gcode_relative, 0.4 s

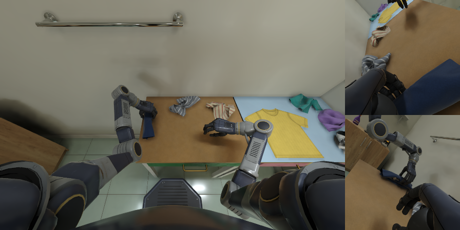R 391 -199 873, 14 43 -89, 27 85 46, 24, tips 15 27 124, 24 67 125, 6 66 125, -10 40 66, -21 39 59. L 533 154 822, 0 1 -100, -9 100 1, 46, tips 16 -11 124, 21 -72 125, 4 -71 125, -13 -68 122, -27 -67 109. Base. Head 0 54. Camera 106 0 1447, 58 0 -82, 0 -100 0

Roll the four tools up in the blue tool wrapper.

T1 G91 G1 X0.0 Y0.0 Z0.0 A0.0 B0.0 C0.0 S24.7
T2 G91 G1 X-13.7 Y-28.4 Z15.0 A-0.3 B0.1 C11.3 S30.9
